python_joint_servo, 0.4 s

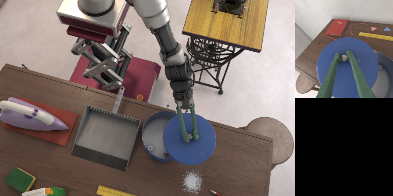R joints 42 49 10 100 -130 27 -37, 585 -471 152, 41 -63 -66, -84 -54 -1, 17. Torso joints 299. Camera 490 -718 1038, -11 36 -92, 96 29 0
arm.servo_j([0.729, 0.859, 0.167, 1.748, -2.275, 0.470, -0.638])
arm.gripper.move(0.017)
torso.move(0.299)

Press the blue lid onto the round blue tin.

arm.servo_j([0.744, 0.851, 0.175, 1.774, -2.296, 0.479, -0.623])
arm.gripper.move(0.000)
